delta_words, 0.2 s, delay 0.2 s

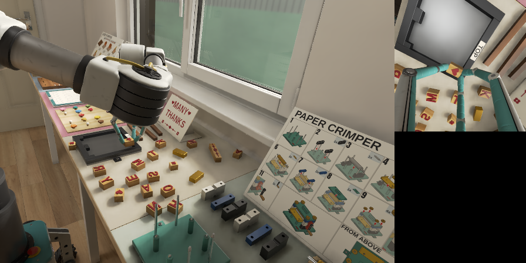R -194 448 811, -1 100 0, 81 1 59, 23, tips 0 -37 200, 7 5 200, -7 5 200. Base. Camera 495, 4 44 90, 100 -9 0

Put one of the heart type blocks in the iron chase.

R right 2 down 16 near 1 tipaway 0 close 15t500513498i495492497m505492497 B500500500
